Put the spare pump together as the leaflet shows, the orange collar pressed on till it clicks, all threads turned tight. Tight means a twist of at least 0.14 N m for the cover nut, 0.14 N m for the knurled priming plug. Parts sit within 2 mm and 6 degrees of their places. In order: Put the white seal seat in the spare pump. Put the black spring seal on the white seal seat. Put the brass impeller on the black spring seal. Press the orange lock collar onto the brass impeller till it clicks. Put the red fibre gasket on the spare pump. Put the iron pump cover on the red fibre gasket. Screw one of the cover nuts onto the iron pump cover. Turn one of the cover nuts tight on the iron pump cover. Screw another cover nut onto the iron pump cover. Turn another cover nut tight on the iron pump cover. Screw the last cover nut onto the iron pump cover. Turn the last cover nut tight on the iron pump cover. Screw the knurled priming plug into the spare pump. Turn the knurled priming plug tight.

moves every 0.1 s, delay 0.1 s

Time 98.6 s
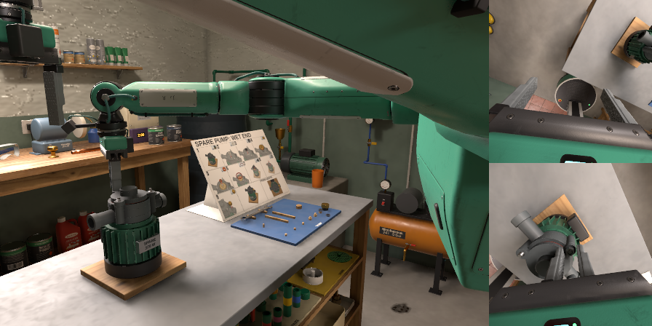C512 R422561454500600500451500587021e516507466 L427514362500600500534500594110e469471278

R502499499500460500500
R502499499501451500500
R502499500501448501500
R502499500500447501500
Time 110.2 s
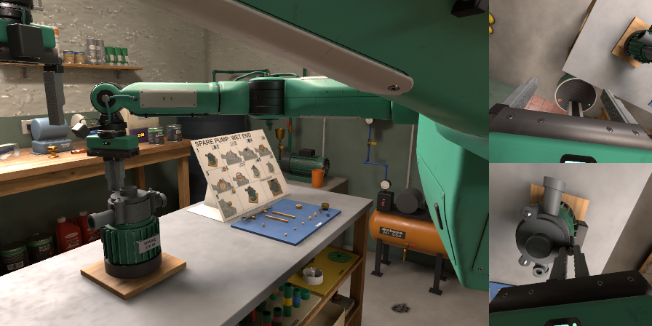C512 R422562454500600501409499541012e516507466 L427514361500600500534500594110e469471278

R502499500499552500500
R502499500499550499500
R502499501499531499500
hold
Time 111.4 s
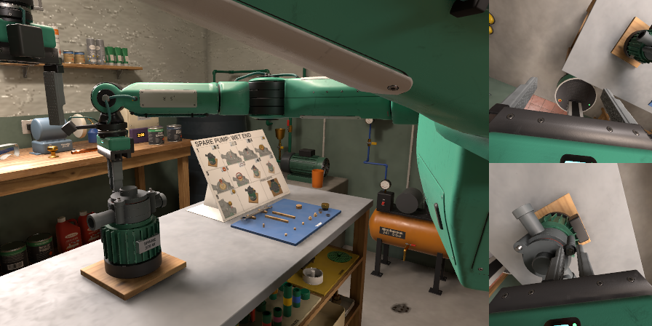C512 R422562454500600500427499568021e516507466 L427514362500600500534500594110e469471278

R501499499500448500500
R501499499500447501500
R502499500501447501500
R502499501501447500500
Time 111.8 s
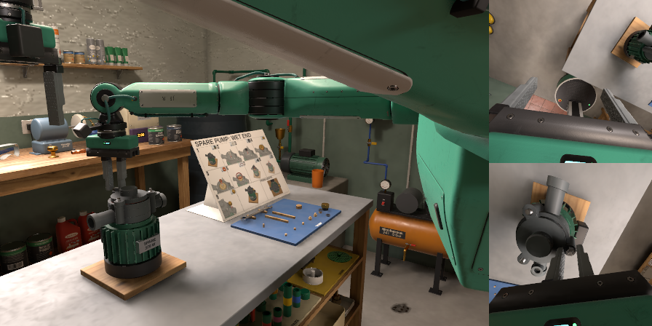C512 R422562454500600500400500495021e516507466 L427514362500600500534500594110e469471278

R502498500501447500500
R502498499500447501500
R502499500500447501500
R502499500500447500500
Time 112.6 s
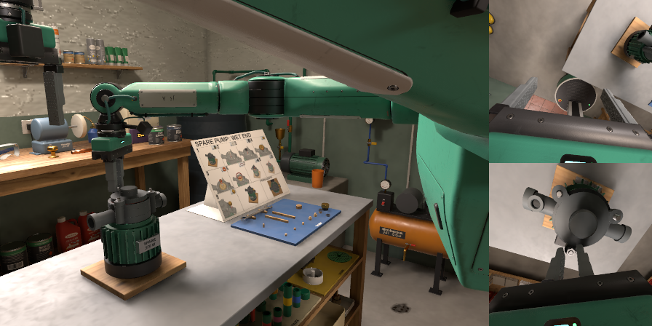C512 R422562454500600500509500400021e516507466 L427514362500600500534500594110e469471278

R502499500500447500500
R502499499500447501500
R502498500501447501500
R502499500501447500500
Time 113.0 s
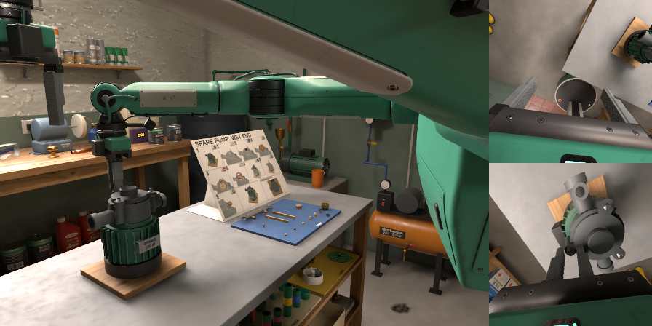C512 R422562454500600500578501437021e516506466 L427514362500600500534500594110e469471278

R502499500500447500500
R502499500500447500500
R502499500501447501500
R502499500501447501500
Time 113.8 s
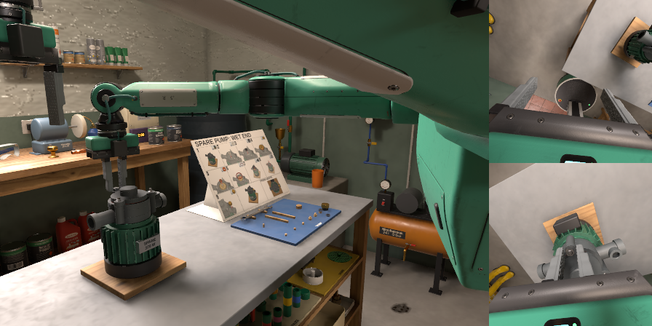C512 R422562454500600500562500579021e515506465 L427514362500600500534500594110e469471278

R502498500500489500479
R502499500500501500500
R502499501500507500500
R502499500500523500500
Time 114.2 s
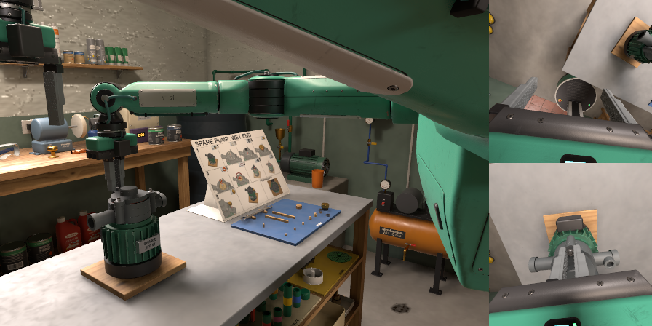C512 R422562454500600500557500582012e515506465 L427514362500600500534500594110e469471278

R502499500500541500500
R502499500500551500500
R502499500499553500500
R502499500499555500500
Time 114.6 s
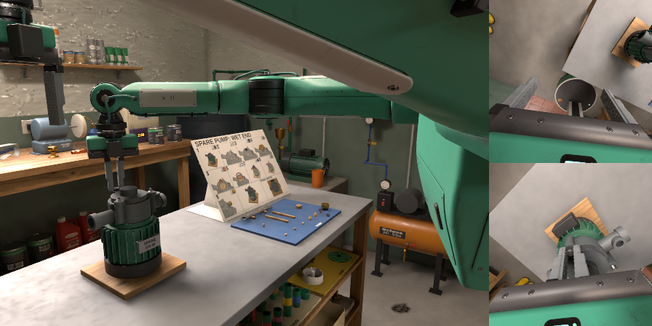C512 R422562454500600501596500526012e515506465 L427514362500600500534500594110e469471278

R502499500499555500500
R502499500499553500500
R502499500499553500500
R502499500499554500500
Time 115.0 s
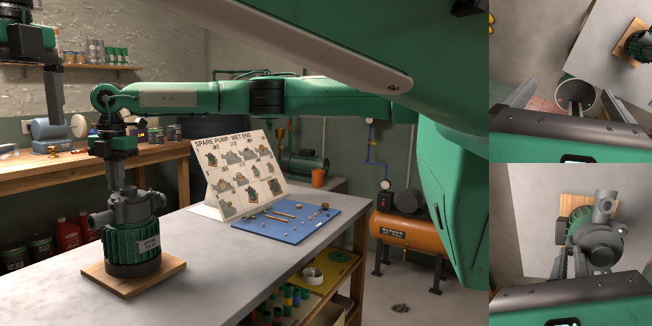C512 R422562454500600501585501447012e516506466 L427514362500600500534500594110e469471278

R502499500499555500500
R502499500499554500500
R502499500499554499500
R502499501499554499500
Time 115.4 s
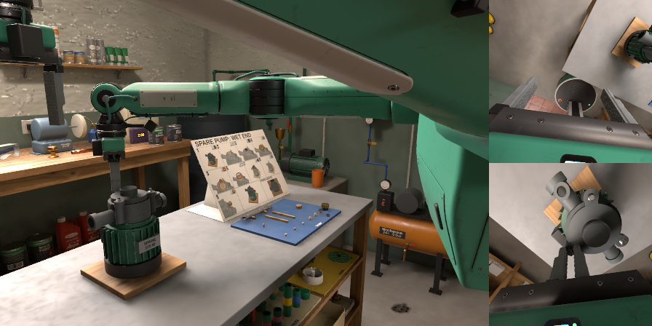C512 R422562454500600501518501402012e515507465 L427514362500600500534500594110e469471278

R502499501499554500500
R502499501499554500500
R502499501499554500500
R502499501499554500500
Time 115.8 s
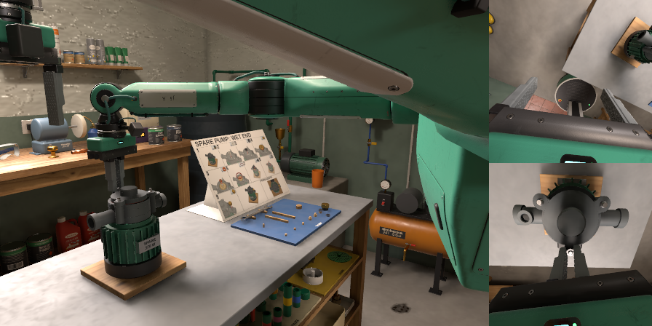C512 R422562454500600500441500419012e515507465 L427514361500600500534500594110e469471278

R502499501499554500500
R502499501500554500500
R502499501500554500500
R502499501499549500500
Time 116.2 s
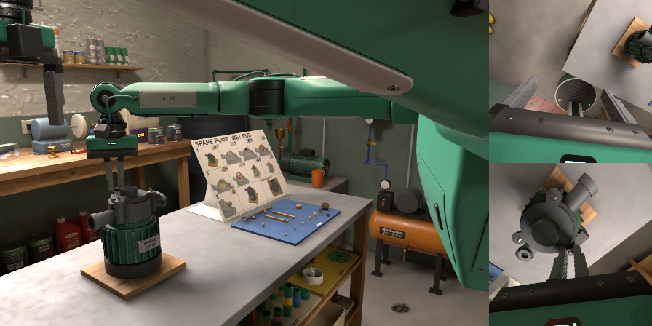C512 R422562454500600501401500488012e515507466 L427514361500600500534500594110e469471278

R502499501499543500500
R502499501500535500500
R502499501500528500500
R502499501500521500500
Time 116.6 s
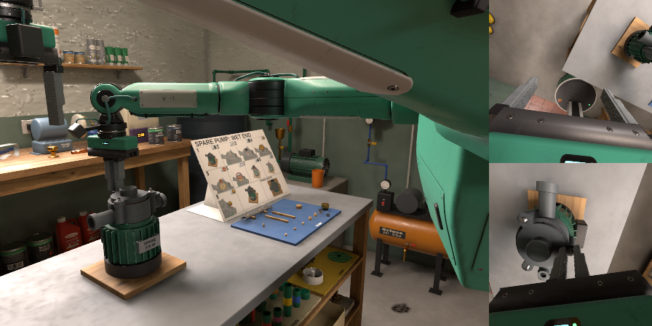C512 R422562454500600500409500541012e516507466 L427514362500600500534500594110e469471278

R502499501500516500500
R502499501500509500500
hold
hold
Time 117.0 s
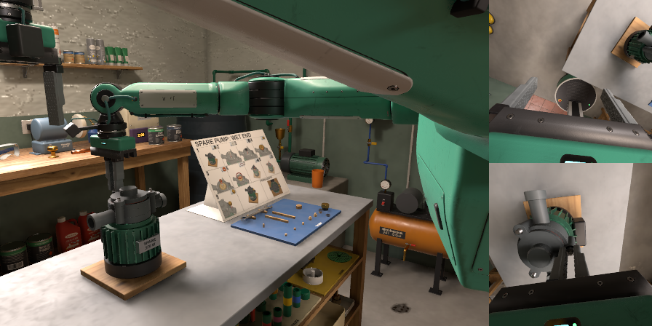C512 R422562454500600500416500554012e515507465 L427514361500600500534500594110e469471278

R502499501500501500510
R502499501500501500509
hold
hold
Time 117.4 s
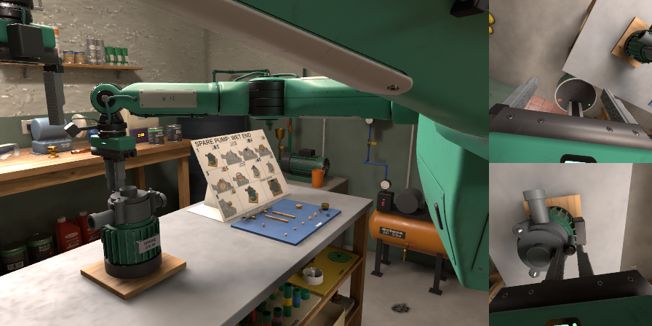C512 R422562454500600500416500555021e515507465 L427514362500600500534500594110e469471278

R502497499
R502490499
R504481501
R513473506500499500500
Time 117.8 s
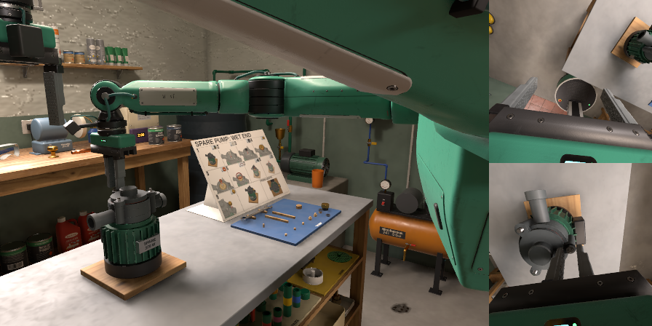C512 R423558454500600500416500555021e516505466 L427514362500600500534500594110e469471278

R525471513500497500500
R538482521500492500500
R547494525500485500500
R551502527500479500500
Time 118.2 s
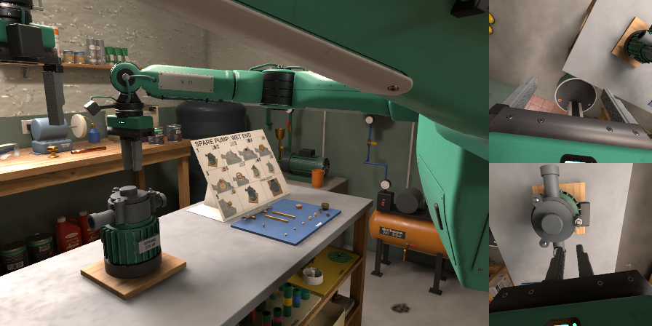C512 R437551462499600501410499544021e528502483 L427514362500600500534500594110e469471278

R550504527500475500503
R549505527500473499500
R550507526500472499500
R550510526499472499500
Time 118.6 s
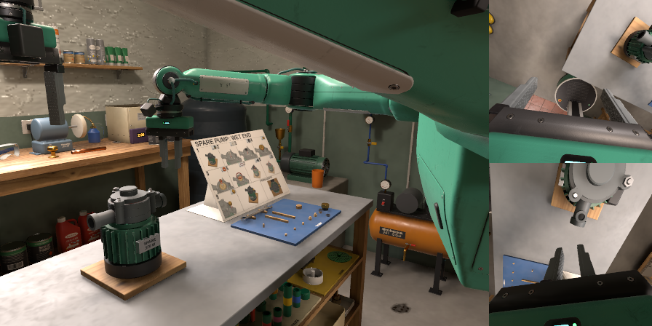C512 R458553473499600501400499506024e548504500 L427514362500600500534500594110e469471278

R549512526500472499500
R548515526500472500500
R548517525500472500500
R547517525500473499500
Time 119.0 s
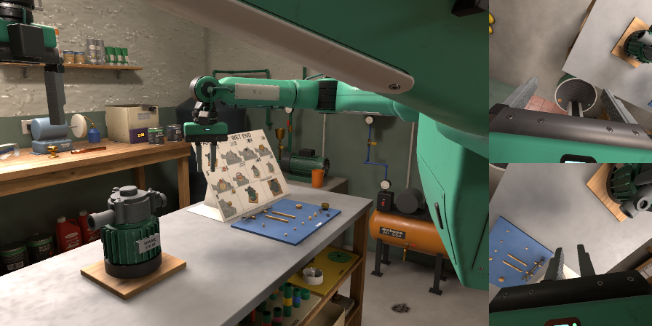C512 R479560485499600500407499464024e569508511 L428514362500600500534500594110e469471278

R547517525500473499500
R546518524500473500500e546503511
R546517524500472500500e547500509
R546516524501473500500e546499506
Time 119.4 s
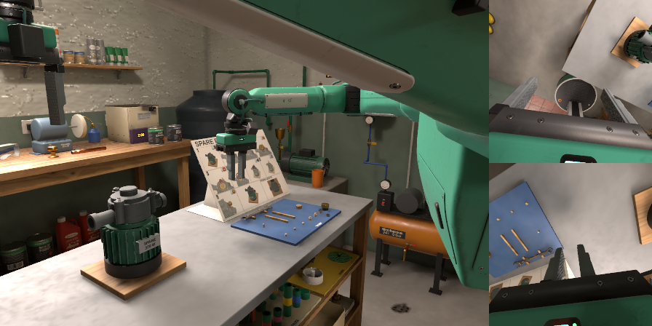C512 R500568496500600500429500429024e591509516 L428514362500600500534500594110e469471279

R546517524501473500500
R546517524500473500500
R547517525500472500500
R546517524501472500500
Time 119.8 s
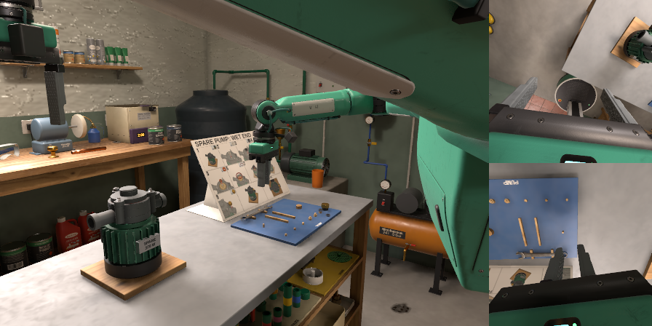C512 R520576507499600500464500407024e612509516 L428514362500600500534500594110e469472279

R546517524501473500500
R546517524500473500500
R546517524500473500500
R546517524501473500500
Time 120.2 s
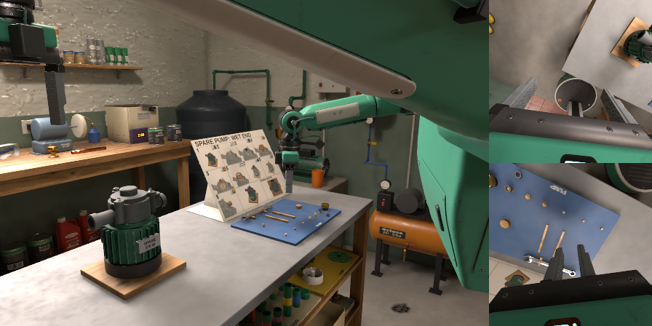C512 R543585519500600500510500400024e631507512 L428514362500600500534500594110e469472279

R546517525501472500500
R546517524501472500500
R546517524501473500500
R542519522501474500500
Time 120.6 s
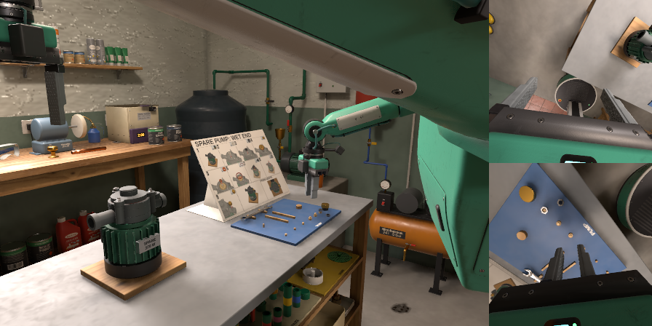C512 R561592528500600500545500410024e645504507 L428514362500600500534500594110e469472279

R537521519500476500500
R526518513500481500500
R515513507501488499500
R507507503
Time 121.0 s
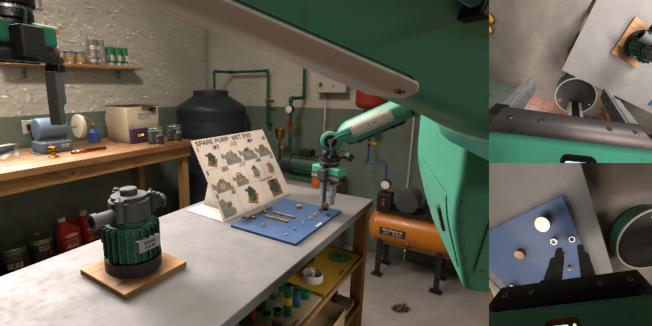C512 R572600534500600500568500427024e649502505 L428514362500600500534500594110e469472279

R502501500500499500500
hold
hold
hold
hold
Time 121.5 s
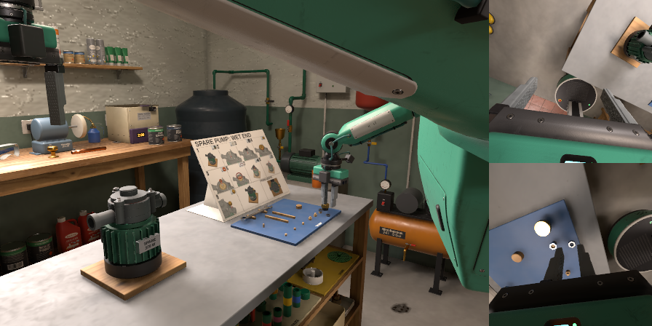C512 R573601535500600500569500427024e649502505 L428514362500600500534500594110e469472279

R500499498
R499499498
hold
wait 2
R501505497
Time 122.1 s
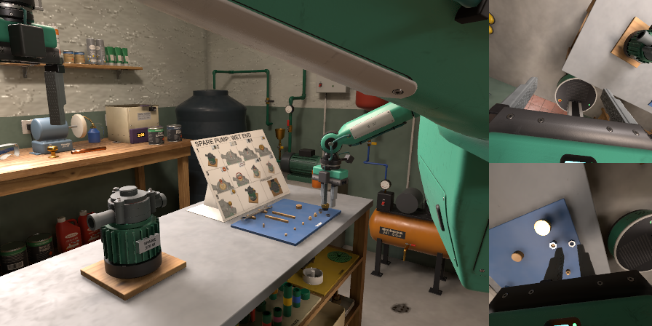C512 R573601535500600500569500427024e649502505 L428514362500600500534500594110e469472279

R501512496
R501516497
R500516498
R501512499
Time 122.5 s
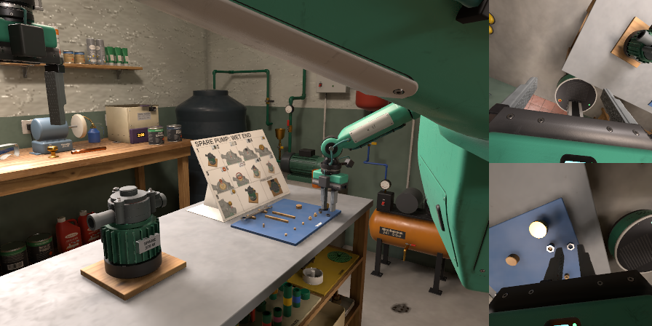C512 R573607534500600500569500427024e646503506 L428514362500600500534500594110e469472279

R501506499
hold
hold
R500499499500500500476
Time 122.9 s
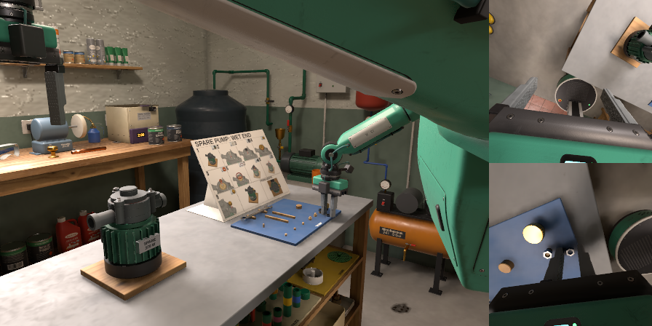C512 R573609534500600500569500427024e646503507 L428514362500600500534500594110e469472279

hold
hold
hold
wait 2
R501490499
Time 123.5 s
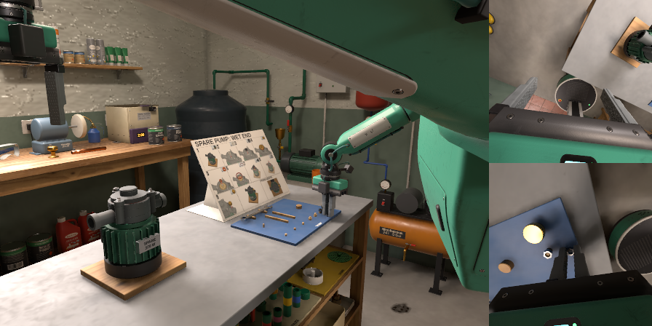C512 R573609534500600500569500427012e645503507 L428514362500600500534500594110e469472279

R500480498
R493470493500499500500
R485464487500498500500
R474469480500495500500
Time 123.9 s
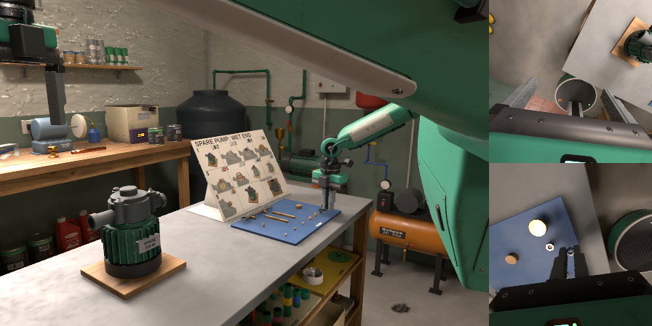C512 R570600532500600500569500428012e648501505 L428514362500600500534500594110e469472279

R465478474500491500500
R460482471500486500500
R461482470500483500500
R461482470500482500500
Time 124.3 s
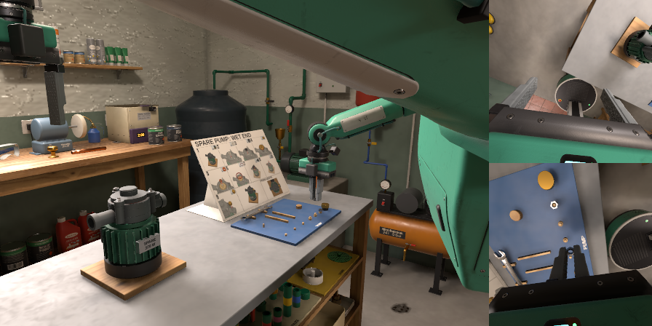C512 R555590522500600500580500440012e640504509 L427514362500600500534500594110e469472279

R461481470501481500500
R461482470500481500500e465508511
R461482470500482500500e461506511
R461482471500482500500e459504510
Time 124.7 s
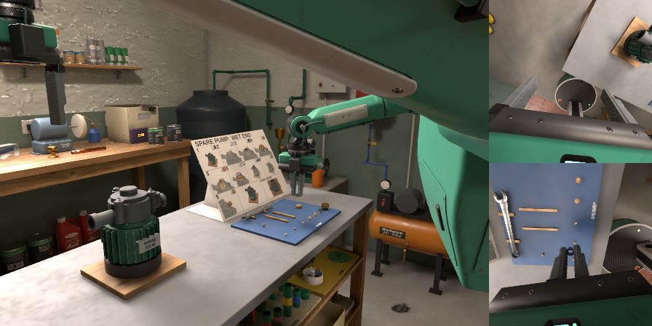C512 R535582508500600500595500468012e626508514 L428514362500600500534500594110e469471279

R460482471500481501500
R461481471500482501500
R462482470500482500500
R461482470500481500500
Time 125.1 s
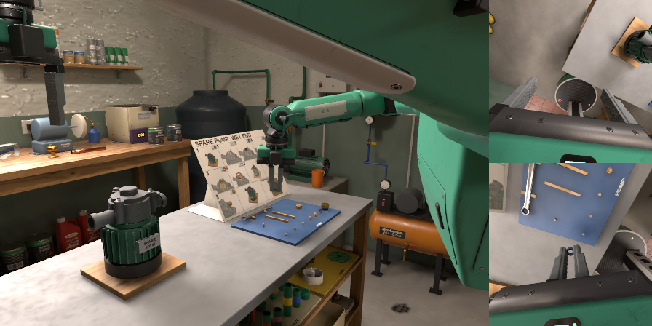C512 R519575497500600500600500493012e607509516 L428514362500600500534500594110e469471279

R461482471500482500500
R461481470500482500500
R461481470501481501500
R461482470501481501500e450494491
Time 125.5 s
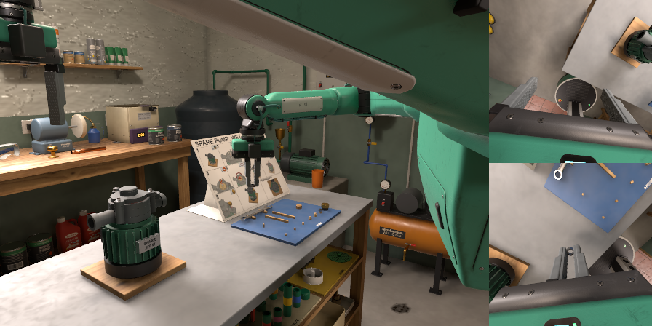C512 R499567483500600500597500524012e587510515 L427514362500600500534500594110e469471279

R461482470500481500500
R461481471500482500500
R462482471500482501500
R462483471500481501500
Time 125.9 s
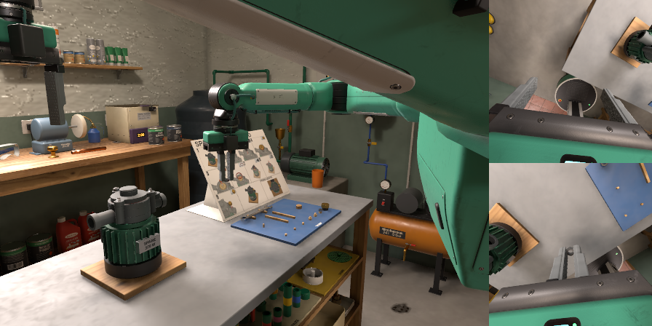C512 R484560472500600500588500547012e566507510 L427514362500600500534500594110e469471279

R461485470500481500500
R459487469500482501500
R459489469501482501500
R459491470501481501500
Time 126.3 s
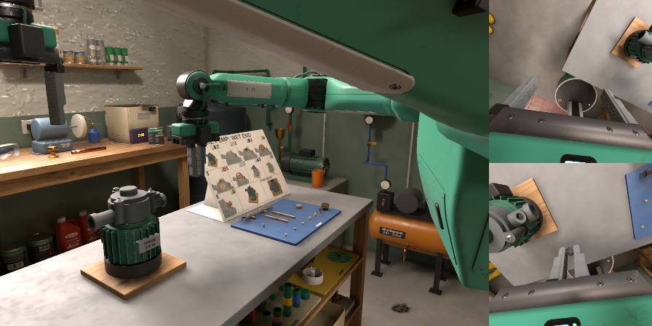C512 R466554460500600500571500570012e546505499 L427514362500600500534500594110e469471279

R460494470500482501500
R459498469500482501500
R459500470500481501500
R461501471500481501500
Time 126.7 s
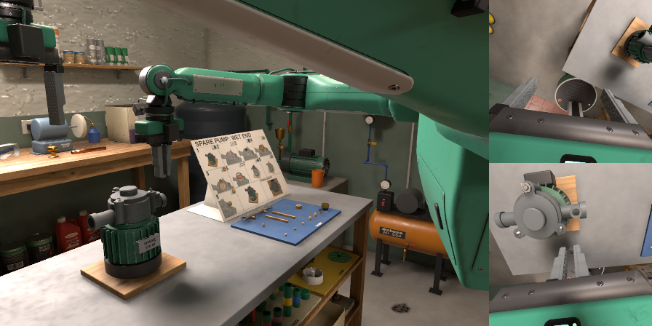C512 R447553447500600500549500587012e529504484 L427514362500600500534500594110e469471278

R464502473501482501500
R472503479501482501500
R481503486500481501500
R489504493500482501500
